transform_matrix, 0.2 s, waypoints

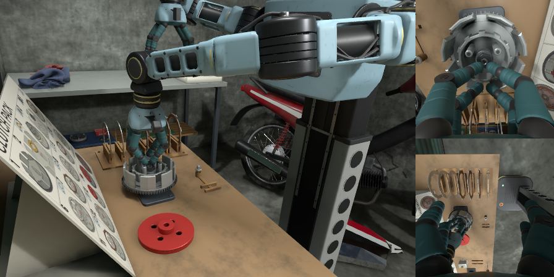R 349 -252 300, 0 0 -100, -100 0 0, 112, tips 19 -66 131, 19 66 131, -19 66 131, -19 -66 131. L 483 -73 76, -1 -8 -100, 100 -9 0, 3, tips 18 10 131, 19 -10 131, -19 -9 131, -19 10 131. Base. Camera 689 562 391, -47 -80 -37, -87 49 6
right matrix: 0.001 -1.000 -0.001 0.349 -1.000 -0.001 0.003 -0.252 -0.003 0.001 -1.000 0.300; gripper: 0.112; thumb: 0.019 -0.066 0.131; index: 0.019 0.066 0.131; middle: -0.019 0.066 0.131; ring: -0.019 -0.066 0.131
left matrix: 0.086 0.996 -0.005 0.483 0.993 -0.086 -0.076 -0.073 -0.076 0.001 -0.997 0.076; gripper: 0.003; thumb: 0.018 0.010 0.131; index: 0.019 -0.010 0.131; middle: -0.019 -0.009 0.131; ring: -0.019 0.010 0.131
base: 0.000 0.000 0.000

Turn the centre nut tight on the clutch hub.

right matrix: 0.001 -1.000 -0.001 0.348 -1.000 -0.001 0.003 -0.252 -0.003 0.001 -1.000 0.300
left matrix: -0.587 0.808 0.049 0.497 0.806 0.589 -0.061 -0.069 -0.078 0.004 -0.997 0.076; thumb: 0.019 0.010 0.131; middle: -0.019 -0.010 0.131
